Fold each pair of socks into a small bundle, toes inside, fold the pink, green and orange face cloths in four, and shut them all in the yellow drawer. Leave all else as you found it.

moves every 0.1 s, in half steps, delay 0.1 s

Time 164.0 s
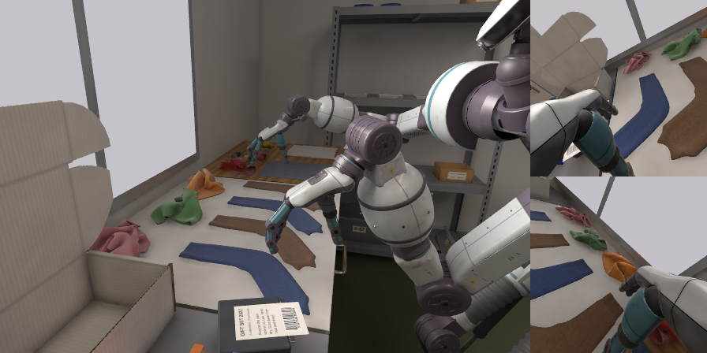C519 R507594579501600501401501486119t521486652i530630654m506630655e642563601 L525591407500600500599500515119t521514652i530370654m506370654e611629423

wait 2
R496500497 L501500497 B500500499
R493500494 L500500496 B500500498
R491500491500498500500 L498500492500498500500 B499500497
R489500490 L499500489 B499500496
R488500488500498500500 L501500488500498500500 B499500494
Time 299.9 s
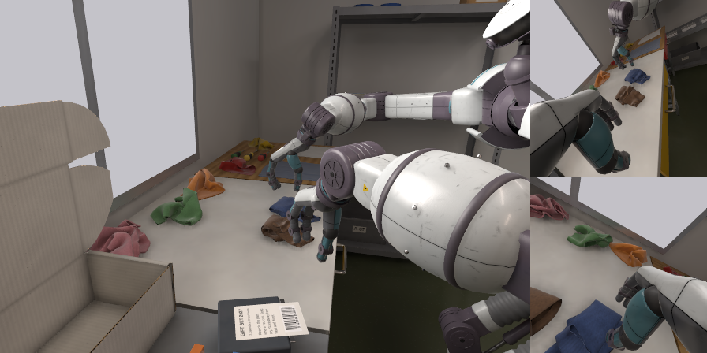C519 R520601522509599494416511553055t521519653i529595655m506594655e616539595 L528593409496600509541510409055t521480653i530404655m505404655e597547283

R496530499497518495500i500497500m500498500
R496530499497514497500t500509499i500494499m500496499
R496528499497510497500t500502500i500499500m500499500
R498526499499504498500m500501500
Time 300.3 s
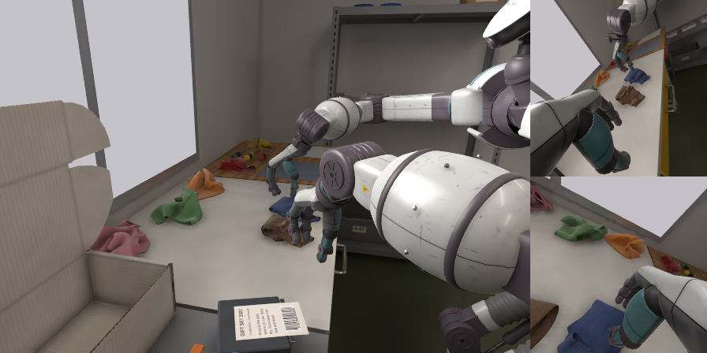C519 R519607522511599491423514562044t522526653i529590654m506591654e614543593 L528593409496600509541510409055t521480653i530404655m505404655e597547283

R500522500
R500520500
R501518502
R501518502
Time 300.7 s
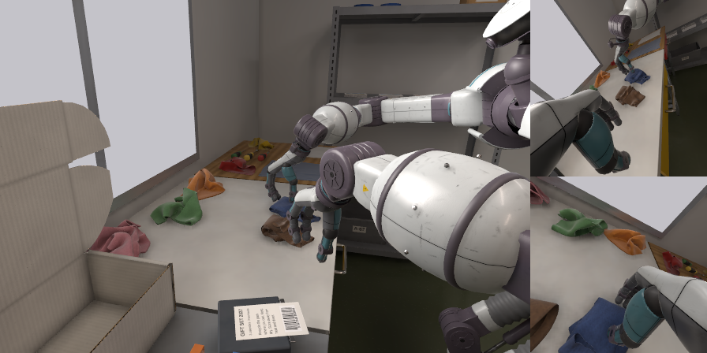C519 R519611522512599490424515563047t521524653i529591655m506592654e613545592 L528593409496600509541510409055t521480653i530404655m505404655e597547283

R500518500
R499518498e498502499
R500514500
R500510500
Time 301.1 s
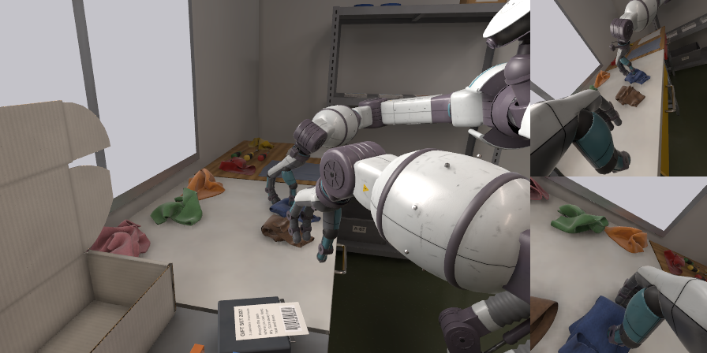C519 R519615522512599491424515563047t521524653i529591655m506592654e613546592 L528593409496600509541510409055t521480653i530404655m505404655e597547283

R502510499
R502510499
Ri501501500
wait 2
R501512498t500502500i500498500m500497500
R503512497t500507499i500496499m500498499
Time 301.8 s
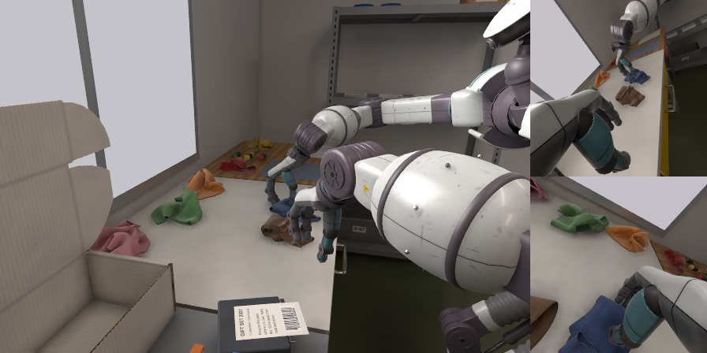C519 R519615522512599490424515563047t521524653i530592655m506592654e613546592 L528593409496600509541510409055t521480653i530404655m505404655e597547283

R505514497t501516497i500490498m500495499
R507512496t502525494i500484496m500493498
R505512497t503526494i499485497m500492498
R504512499t502521495i499489498m500493499
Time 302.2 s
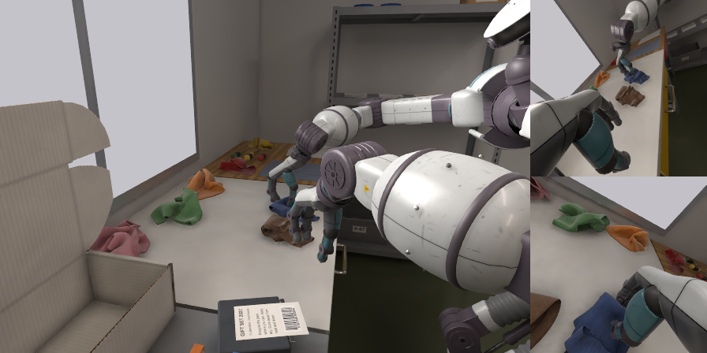C519 R520615521512599490424516563016t522543649i530576652m506583652e613546592 L528593409496600509541510409055t521480653i530404655m505404655e597547283

R504512499t502514497i500492499m500494500
R504512499t502513496i500492498m500495499
R504512499t502514496i500491498m500494499
R504512499
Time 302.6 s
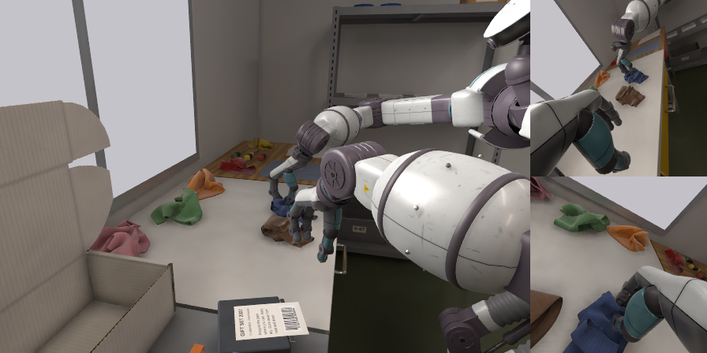C519 R521615520511599490424515563009t522546649i530574652m506578652e614546592 L528593409496600509541510409055t521480653i530404655m505404655e597547283

R505512497t502514496i500490497m500495499
R505514497t502515496i500489497
R507514496i500488496m500495499
R507514496t502515495
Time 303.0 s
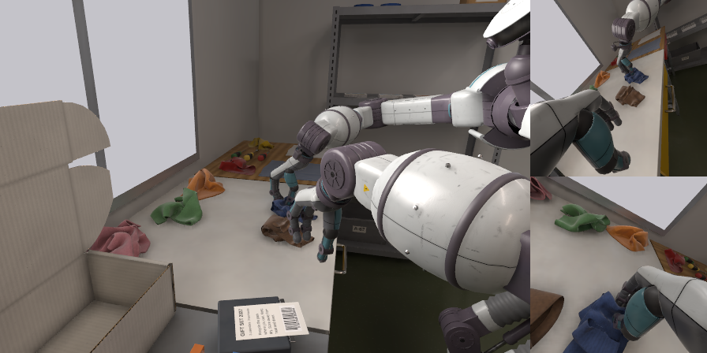C519 R521615520511599490424515563006t522549650i530575653m506577652e614546592 L528593409496600509541510409055t521480653i530404655m505404655e597547283

R507514496i499486496m501494499
R507514496t502515495m501494499
R507514496
R509514496t502516494i500485495m500493498
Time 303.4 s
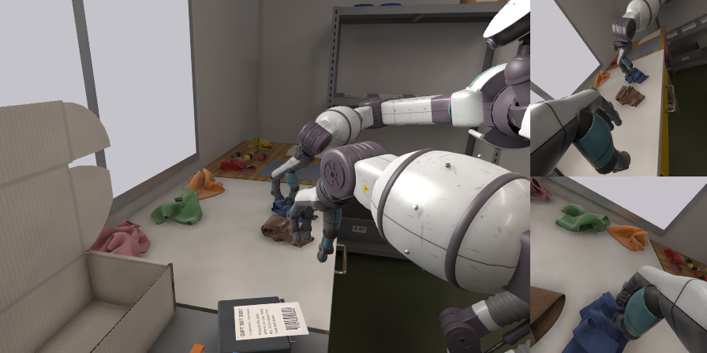C519 R522615519511599490424515563006t522549650i530574653m506576653e614547592 L528593409496600509541510409055t521480653i530404655m505404655e597547283

Rt502517494
R507514496
Ri499485495
Rm500493498
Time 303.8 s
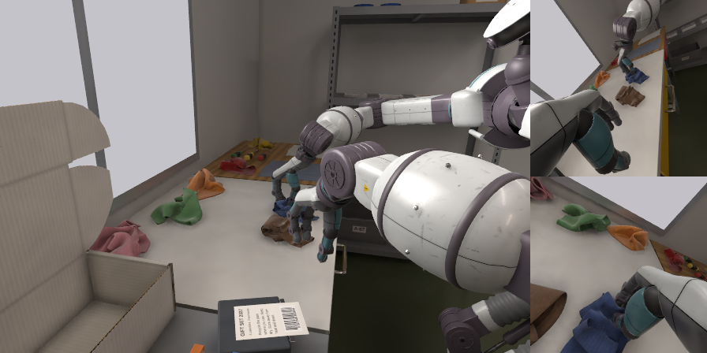C519 R523615518511599490424515563005t522549650i530574654m506575653e614547592 L528593409496600509541510409055t521480653i530404655m505404655e597547283

Ri499484495
Rt502518493
Rm500493497
Ri499484494
hold
Rm501493497
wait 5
R504510499
R504502499
R503492497500502500500
R503484497t502519493
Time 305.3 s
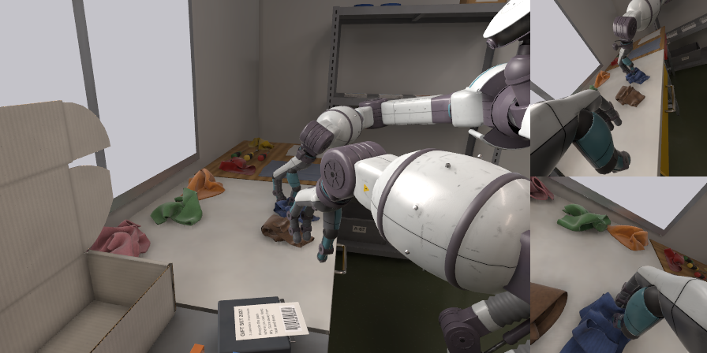C519 R523614518511599490424515563005t522548651i530573654m506574653e614546592 L528593409496600509541510409055t521480653i530404655m505404655e597547283

R503478495502502501500e494482500
R503476495e494482500
R502474493503502503500i499484494m500493497
R502476493
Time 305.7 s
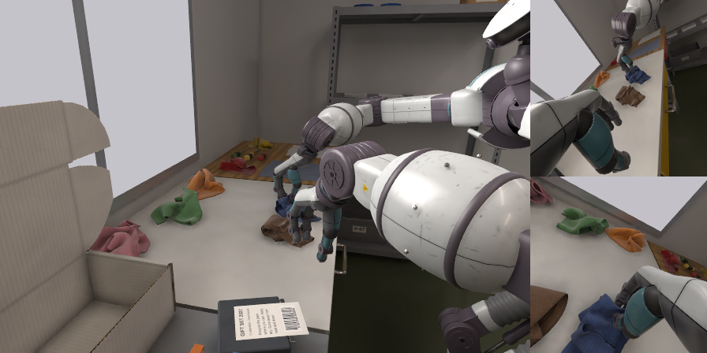C519 R524610517510599491425514564005t522548651i530573654m506574653e613544592 L528593409496600509541510409055t521480653i530404655m505404655e597547283

R504478493503502503500
R506480492
R509480487503502503500
R508478483505502505500
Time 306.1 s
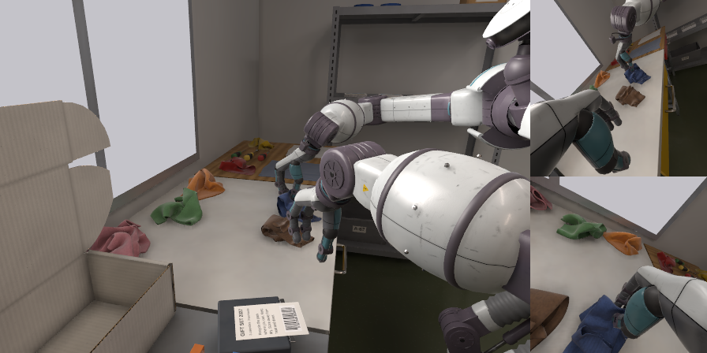C519 R525605516508599493425511565005t521548651i529573654m505574653e612543592 L528593409496600509541510409055t521480653i530404655m505404655e597547283

R511480480506502507500
R513484478506502507500
R515490479505502505500
R515494479505502505500
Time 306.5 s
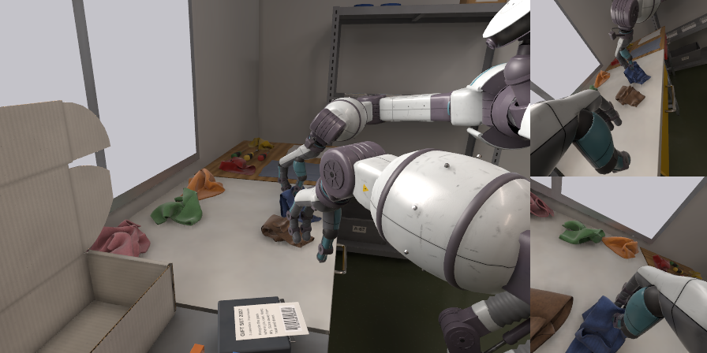C519 R527602512503600496426505567004t521548651i529573654m505574653e610542590 L528593409496600509541510409055t521480653i530404655m505404655e597547283

R513498480505504505500
R515500478506504507500e480498487
R514502476506504507500
R517502477506504507500
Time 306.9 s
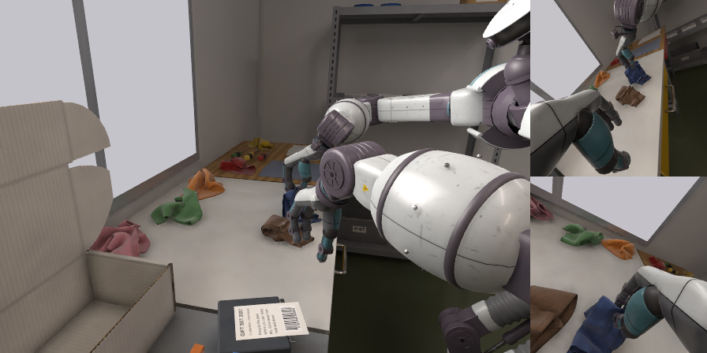C519 R529601508499600500427499569004t521548651i529573654m505574653e606542588 L528593409496600509541510409055t521480653i530404655m505404655e597547283

R517504477505504505500t503520493
R517506477507504504500
R515506478507504504500
R513508478506504507500t503520492i500483494m501492497
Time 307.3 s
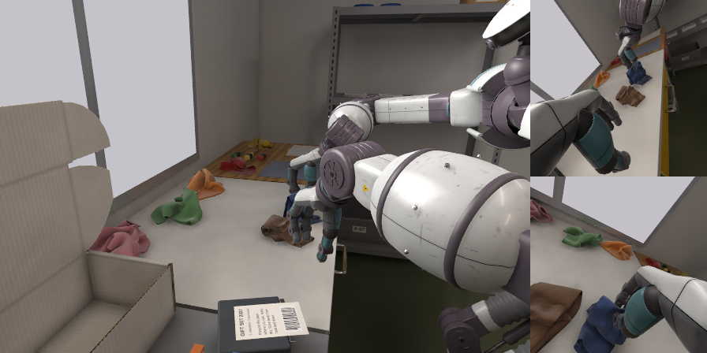C519 R532602503495600505429493570004t521549651i529573654m505574653e602545585 L528593409496600509541510409055t521480653i530404655m505404655e597547283

R513510480505504505500
R514512482505504505500
R513514480505504505500e479502483
R511518480505504505500e474490480
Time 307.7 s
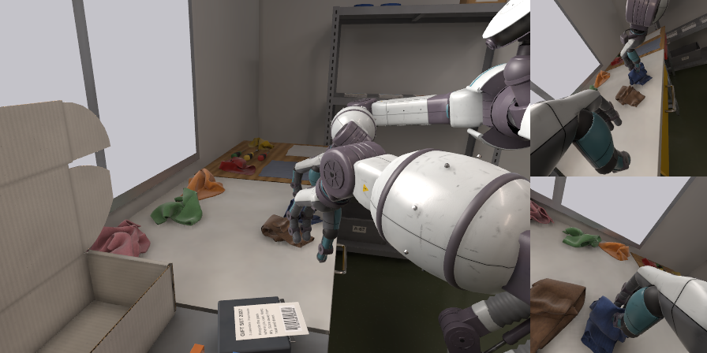C519 R535604500492599508432488572004t522549651i530573654m506574654e598547581 L528593409496600509541510409055t521480653i530404655m505404655e597547283

R510520483505504505500e474488480
R510520483505504505500e477496481
R509516487505502503500e479490483
R506512490i499483493e484488486
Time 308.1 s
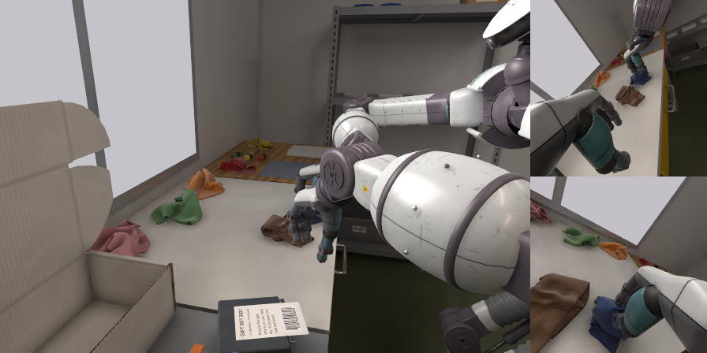C519 R537607496488599512434483573004t521549651i530573654m506574654e593545577 L528593409496600509541510409055t521480653i530404655m505404655e597547283

R503508497502500499500e490488492
hold
hold
hold
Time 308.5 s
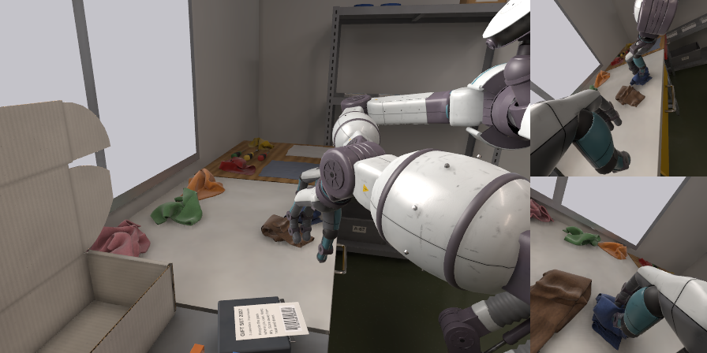C519 R537609496488598513434482573004t521549651i530573654m506574654e592543576 L528593409496600509541510409055t521480653i530404655m505404655e597547283

R500500500
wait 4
R505502495e495494495
R508504490e489488490
R509506487e484480486
